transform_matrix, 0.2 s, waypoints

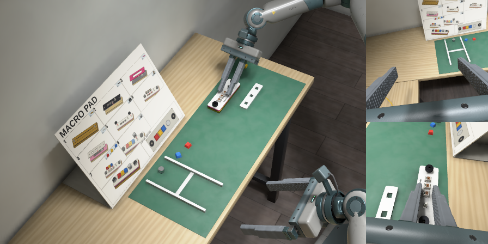R 523 -489 35, 46 59 -67, 79 -62 0, 22. L 534 153 320, 69 -43 -58, -57 -82 -7, 128. Base. Camera 721 806 1423, -2 -64 -76, -100 8 -4
right matrix: 0.411 0.787 0.461 0.523 0.524 -0.617 0.587 -0.489 0.746 0.000 -0.666 0.035; gripper: 0.022
left matrix: 0.443 -0.573 0.690 0.534 -0.381 -0.817 -0.433 0.153 0.812 -0.071 -0.580 0.320; gripper: 0.128
base: 0.000 0.000 0.000

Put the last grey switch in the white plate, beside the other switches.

right matrix: 0.412 0.787 0.460 0.523 0.524 -0.617 0.587 -0.490 0.745 -0.001 -0.667 0.037; gripper: 0.029
left matrix: 0.444 -0.573 0.689 0.534 -0.381 -0.817 -0.433 0.152 0.811 -0.071 -0.581 0.320
